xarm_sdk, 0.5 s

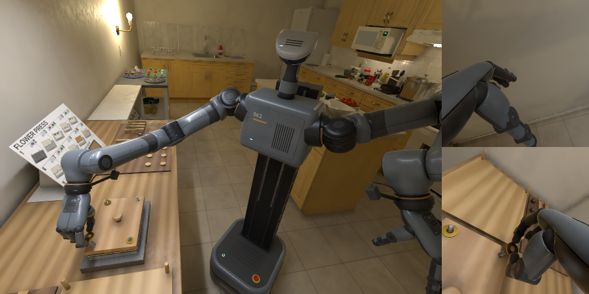R 735 -273 980, 0 0 -100, 78 63 0, 8, tips 17 28 108, 25 61 109, 6 45 65, -13 42 58. L 379 442 1116, -1 0 -100, -50 -87 1, 96, tips 17 13 122, 29 -106 123, 6 -107 125, -18 -107 121. Camera 839 223 1548, -72 -45 -53, -57 82 8
right.set_servo_cartesian([734.6, -273.2, 979.9, 179.9, -0.1, 129.0])
right.set_gripper_position(73)
right.move_thumb(17.3, 28.1, 107.9)
right.move_index(25.2, 60.8, 109.4)
right.move_middle(5.6, 44.9, 64.8)
right.move_ring(-13.5, 42.4, 57.6)
left.set_servo_cartesian([379.0, 442.3, 1116.4, 179.6, 0.3, -30.1])
left.set_gripper_position(850)
left.move_thumb(16.9, 12.6, 122.0)
left.move_index(29.1, -106.0, 123.5)
left.move_middle(5.6, -106.9, 124.6)
left.move_ring(-18.0, -107.0, 121.0)

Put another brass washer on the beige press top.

right.set_servo_cartesian([734.7, -272.1, 975.5, 179.8, -0.1, 128.9])
right.set_gripper_position(46)
right.move_thumb(17.2, 29.1, 106.9)
right.move_index(25.2, 57.3, 106.9)
right.move_middle(5.6, 43.9, 67.3)
right.move_ring(-13.5, 41.2, 60.1)
left.set_servo_cartesian([379.1, 442.7, 1116.2, 179.5, 0.3, -30.1])
